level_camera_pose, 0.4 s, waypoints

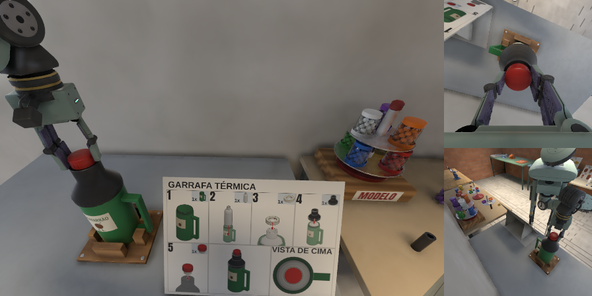R -313 251 318, 0 100 0, -96 0 -29, 47. Base. Camera 573, 0 59 81, 100 0 0
R422563330500600500404500471047 B500500500

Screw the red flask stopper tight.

R422563329500600500404500471075
